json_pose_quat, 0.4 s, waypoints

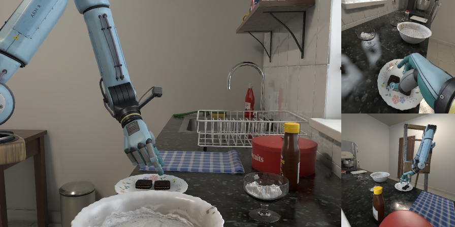R 566 -333 65, 38 -30 -87, -62 -78 0, 34, tips 15 13 124, 15 80 125, 6 44 74, -10 40 66, -21 39 60. Camera 73 -988 316, 62 77 -13, 78 -63 0
{"arm": {"position": [0.566, -0.333, 0.065], "rotation": [0.081, 0.914, -0.319, 0.237], "gripper": 0.034, "thumb": [0.015, 0.013, 0.124], "index": [0.015, 0.080, 0.125], "middle": [0.006, 0.044, 0.074], "ring": [-0.010, 0.040, 0.066], "little": [-0.021, 0.039, 0.060]}}

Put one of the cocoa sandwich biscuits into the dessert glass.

{"arm": {"position": [0.573, -0.328, 0.024], "thumb": [0.015, 0.015, 0.124], "ring": [-0.010, 0.039, 0.066]}}
